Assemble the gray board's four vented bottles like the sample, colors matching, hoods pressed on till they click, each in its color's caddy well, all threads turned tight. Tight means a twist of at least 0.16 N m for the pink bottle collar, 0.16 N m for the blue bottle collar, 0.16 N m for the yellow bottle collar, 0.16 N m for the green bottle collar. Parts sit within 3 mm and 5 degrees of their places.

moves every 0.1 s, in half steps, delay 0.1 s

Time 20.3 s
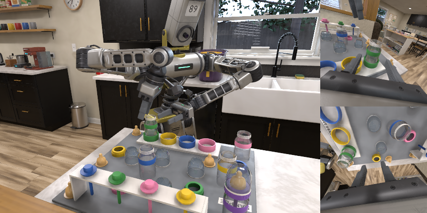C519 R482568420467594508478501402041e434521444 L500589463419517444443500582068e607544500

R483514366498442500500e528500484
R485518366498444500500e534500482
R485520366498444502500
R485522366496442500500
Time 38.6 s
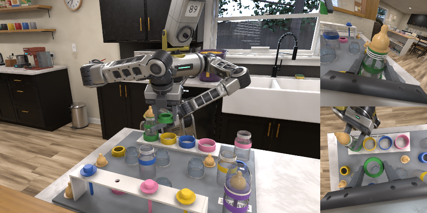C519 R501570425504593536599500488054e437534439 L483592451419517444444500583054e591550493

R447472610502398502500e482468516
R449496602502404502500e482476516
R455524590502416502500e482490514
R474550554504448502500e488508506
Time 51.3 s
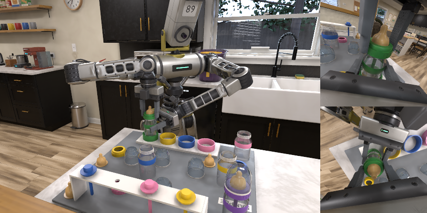C519 R486582454501600500584499445054e415535458 L482593452418517445444500583054e591549487

R498502500502610502500
R498502502500608502500
R498502502500608502500
R498502502502610500500e502494502
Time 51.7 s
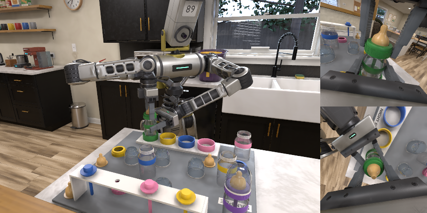C519 R486582454500600499518499402054e415536458 L482593452418517445444500583054e590549487

R498502500502610500500
R500502502502610500500
R500502502502610500500
R500502502502608500500
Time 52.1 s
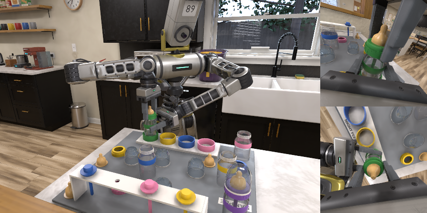C519 R486582454500600500441500419054e415535458 L482593452418517445444500583054e590549487

R500502502502608500500
R500502502500610500500e498494502
R500502502500610498500
R500502502500610498500
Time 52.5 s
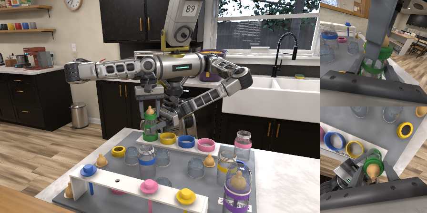C519 R486582454500600499401499486054e415535458 L482593452418516445444500583054e591549487

R500502502502610498500
R500502500500608498500
R500502500500608500500
R500502500500610500500
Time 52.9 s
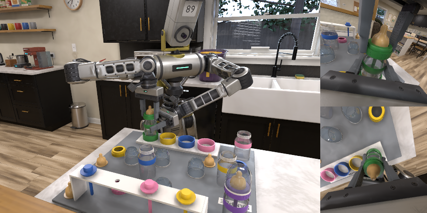C519 R486582455500600500421500562054e415535458 L482593452418516445444500583054e591549487

R500502500500602500510e498496502
R500502500500564500509
R500502500498524500500
hold
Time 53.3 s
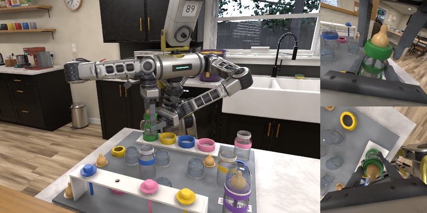C519 R486583455500600500469500595063e415534458 L482592452418516445444500583054e591550487

hold
hold
R502500500500454500500
R502498500500410500500
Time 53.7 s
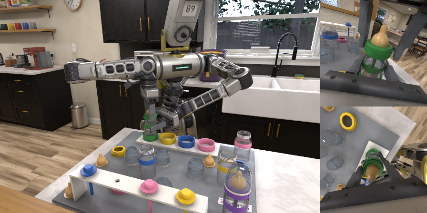C519 R486583455500600500466500594063e415534458 L482592452418516445444500583054e591550487

R500498500500392500500
R500500500500390500500
R500500500500390500500e498496502
R500500500500390500500
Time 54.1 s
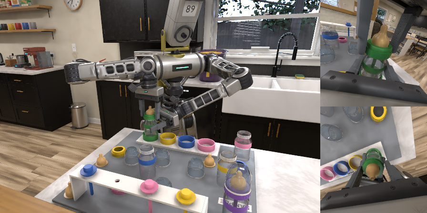C519 R486583455500600500409500542063e415535458 L482592452418516445444500583054e591550487

R500498500500390500500
R500500500500390500500
R500500500500390500500
R500500500500390500500
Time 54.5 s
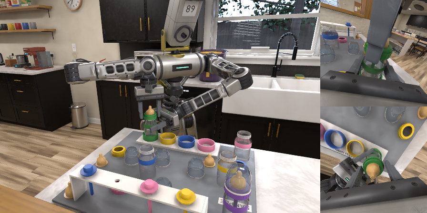C519 R486582455500600500407500463063e415535458 L482592452418516445444500583054e591550487

R500500500500390500500
R500500500500390500500e498496502
R500500500500390500500
R500498500500390500500
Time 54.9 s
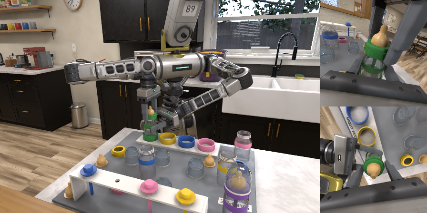C519 R486582455500600500463500407063e415535458 L482592452418516445444500583054e591550487

R500498500500390500500
R500500500500390500500
R500500500500390500500
R500500500500390500500e498496502
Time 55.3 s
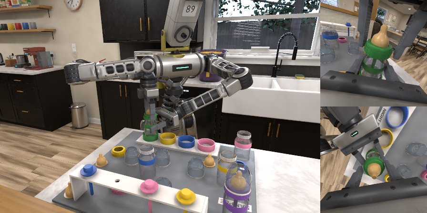C519 R486582455500600500542500409063e415536458 L482592452418516445444500583054e591550487

R500500500500390500500
R500500500500390500500
R500500500500390500500
R500498500500390500500
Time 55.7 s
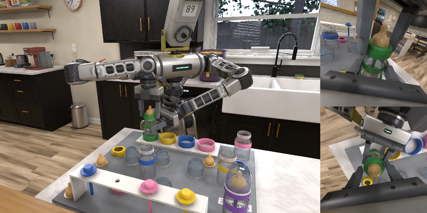C519 R486582455500600500595500469063e415536458 L482592452418516445444500583054e591550487

R500498500500390500500
R500500500500398500486
R500500500500434500500
hold
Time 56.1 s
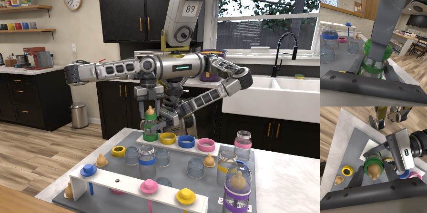C519 R486582455501600500591500542055e415536458 L482592452418516445444500583054e591550487

hold
R500502500500508500492
R500502500500546500500e500492502
R500504500500588500500
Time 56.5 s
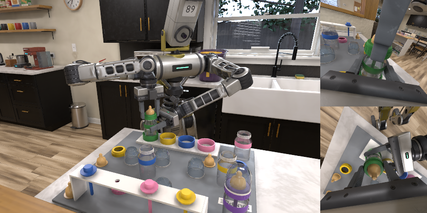C519 R486582455501600500591499541055e415537458 L482593452418516445444500583054e591550487

R500504500500608500500
R500504500500612502500
R498504500500612502500
R498504500500612500500
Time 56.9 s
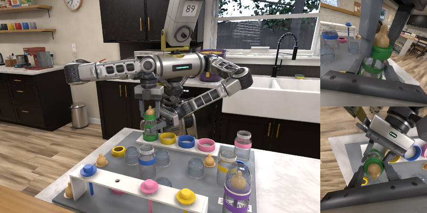C519 R487582455500600500594500465055e415536458 L482593452418516445444500583054e591550487

R498504500502612500500
R498504500502612500500e502494502
R498504500502612500500
R498504502500612500500
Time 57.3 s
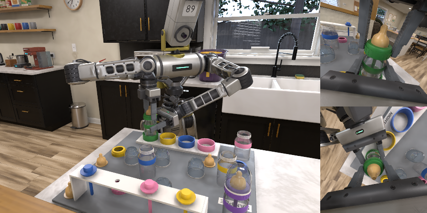C519 R487582454501600500538500407055e415535458 L482593452418517445444500583054e591549487

R498504502500612502500
R498504502502612502500
R498504502502612500500
R498504502502612500500
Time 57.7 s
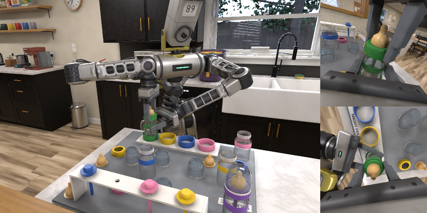C519 R487582454500600499458500409055e415535458 L482593452418516445444500583054e591550487

R498504502502612500500e496494504
R498504502502612500500
R498504504502614500500
R498504504502614500500
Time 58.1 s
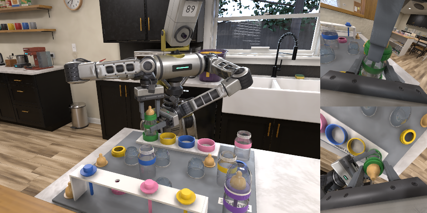C519 R486582454500600500405500470055e415535458 L482593452418516445444500583054e591549487

R500504504502612500500
R500504504502610500500
R500504502500598500500
R500504502500582498500
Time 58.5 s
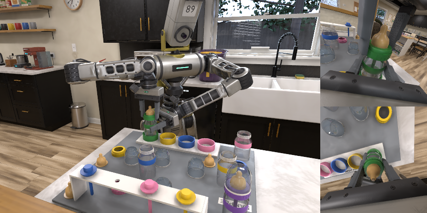C519 R486583454500600500413500549055e415535458 L482592452418516445444500583054e591550487

R500502502500550498500
hold
hold
R502502502500502500500
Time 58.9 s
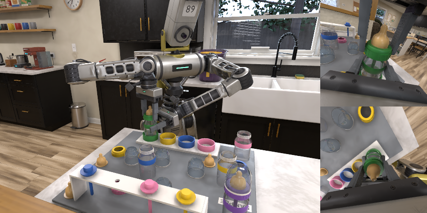C519 R486583454500600500430500572055e415535458 L482592452418516445445500583054e591550487

hold
hold
R500502502500524498500e496492506
R500502502500542498500
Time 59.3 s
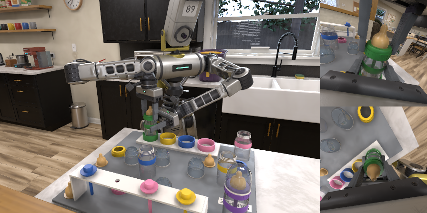C519 R486583454500600500432500573055e415535458 L482592452418516445445500583054e591550488

R500502502500532500500
hold
hold
R502502502500502498511 L502500498502498500514
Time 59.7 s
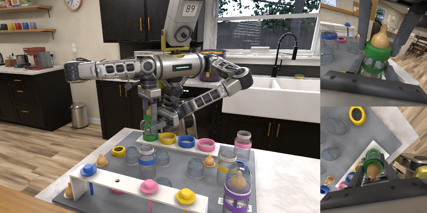C519 R486583454499600500446500584055e415534458 L482592452418516446445500583054e591550488

hold
R500502500
L498500502500498500500
hold
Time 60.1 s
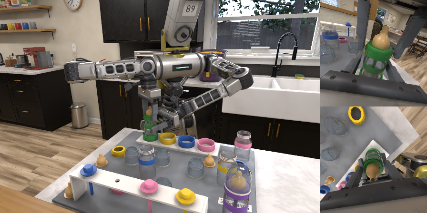C519 R486583455500600500447500585066e414534459 L483592451418516445444500583068e591550488

hold
hold
R500468496500496500500 L522496514
R496440490502488500506 L544492528
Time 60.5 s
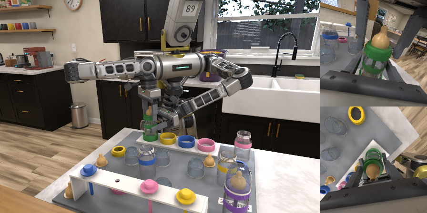C519 R486583455500600500447500584066e414534459 L483592452418516445444500583068e591550487

R490448468504456498500 L558490534
R480476444506422496500 L562490532
R472504430506404494500 L566492518
R472524428508400494500 L570494504e564488536
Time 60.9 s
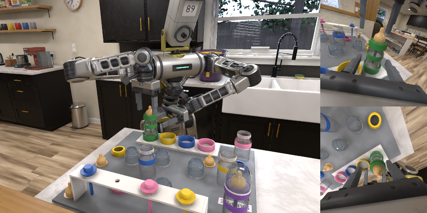C519 R483574446502600504418500557072e414533459 L495590459418516444444500583068e602547492

R472536428508398498500 L574496494
R470544426508396500500 L574498488500500498500
R471550424508396502500 L570498488
R469554424508394502500e526500474 L564498490
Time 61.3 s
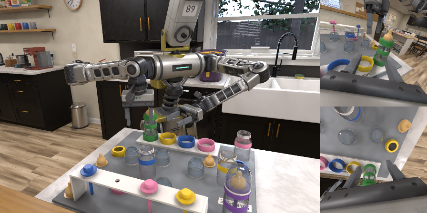C519 R477582430498599511401500486072e414536458 L511589457419517444444500583068e616546501

R470552430506402504500 L544500492502500500500
R474544440504418504500 L520498496
R482532460502446504500
hold
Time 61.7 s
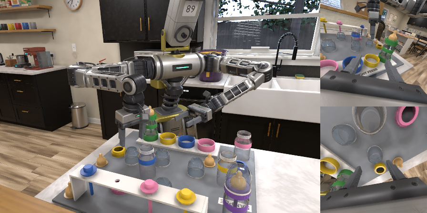C519 R471592417488599512430500429072e419537453 L519589456419517444444500583068e624547508

R500502496
R502498500500500500500
hold
R500500500
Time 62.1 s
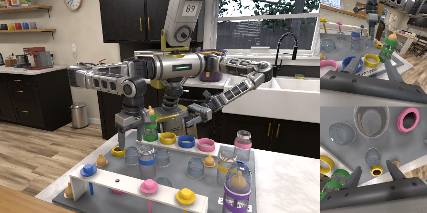C519 R471592415487598512434500425072e420537452 L519589456419517444444500583068e624547508

R500520500
R502552500
R502570500
R500572498
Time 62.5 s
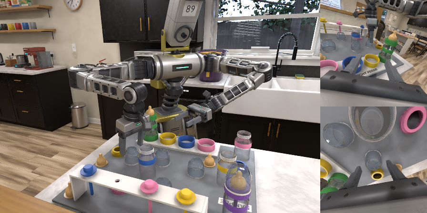C519 R471599415487598512434500425072e421538452 L519589456419517444444500583068e624547508

R500550500498500498500
R500522500
hold
R500500500500500500481
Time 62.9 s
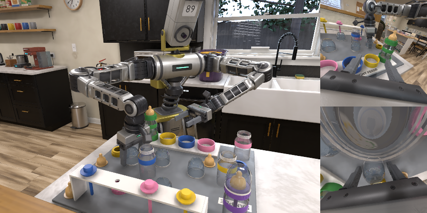C519 R471608415487599511434500425072e421541452 L519589456419517444444500583068e624547508

hold
hold
hold
hold
hold
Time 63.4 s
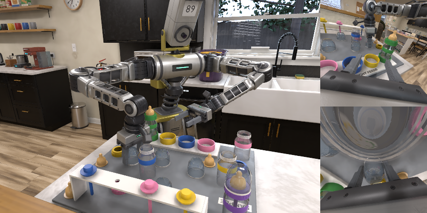C519 R471608415487599511434500425054e421541452 L519589456419517444444500583068e624547508

R502470504
R504438508500498500500
R508418518
R510412530500496500500e494474508
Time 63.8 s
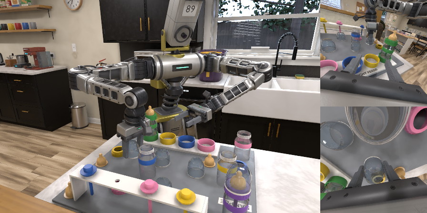C519 R472600417487599511434500425054e420540452 L519589456419517444444500583068e624547508

R516410542500494500500
R520414550500494500500
R522420558502494500500
R522424562502492500500
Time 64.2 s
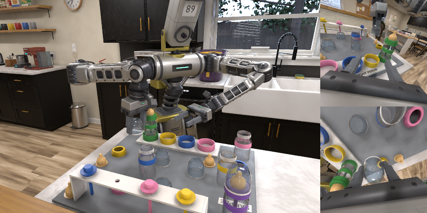C519 R475581426487599510437500422054e419535454 L519589456419517444444500583068e624547508

R524430566502490502500
R528436572502490502500
R531444576500490500500
R531458578500490500500
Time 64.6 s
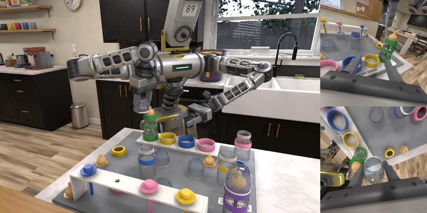C519 R481566441486599509443500418054e420531453 L519589456419517444444500583068e624547508

R528498570502492500500
R522540556502494500500e508498494
R514562532e500508498
R506562510
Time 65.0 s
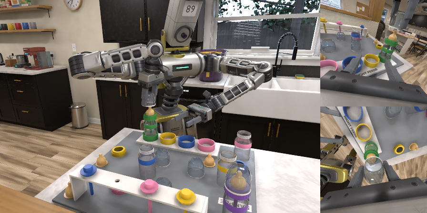C519 R486568454485599508448499415054e423528451 L519589456419517444444500583068e624547508

R500540502
R500514500
L500500500
hold
hold
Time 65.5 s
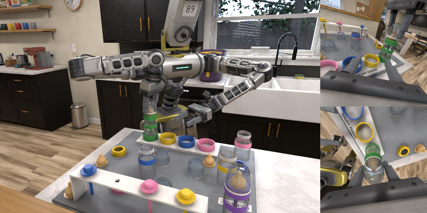C519 R486575455485599509448500415054e423530451 L519589456419517444444500583068e624547508

R502506498
R502512498
R502512500
R500510500
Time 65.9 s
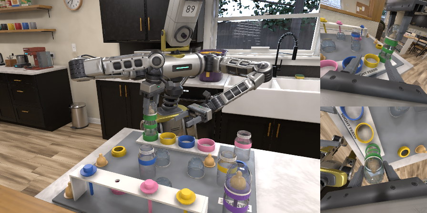C519 R487576454485599509448500415054e423531451 L519589456419517444444500583068e624547508

R500508500
R500508500
R500508500
hold
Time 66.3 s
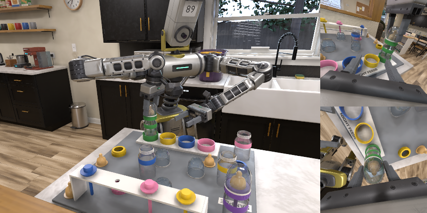C519 R487578454485599509448500415055e423531451 L519589456419517444444500583068e624547508

hold
R500500500500500500512
hold
R500502500500500498500
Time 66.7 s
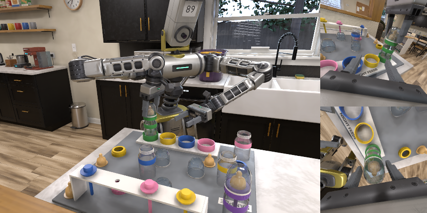C519 R487578454485599509448500415068e423531451 L519589456419517444444500583068e624547508

R500512500496500492500
R500524500492500486500
R500532500490500482500
R500534500490500482500
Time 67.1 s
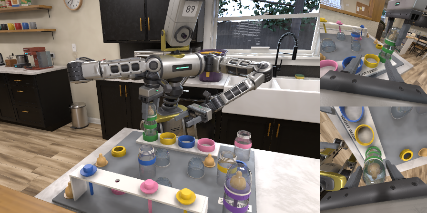C519 R487582454492600505448500415068e420533453 L519589456419517444444500583068e624547508

R500534500492500488500
R500534500496500494500
R500530498
R500528500
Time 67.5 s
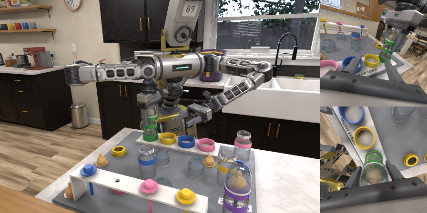C519 R487588454500600500448500415068e415537458 L519589456419517444444500583068e624547508

R498530500
hold
hold
hold
R498500502
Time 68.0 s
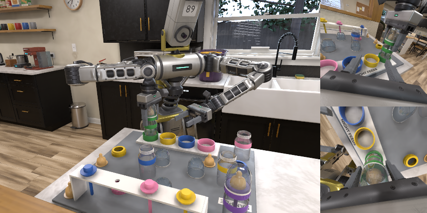C519 R487588454501600499448500415068e414537458 L519589457419517444444500583068e624547508

R498466500
R500426498
R502400498
R514404486498500498500e522462484
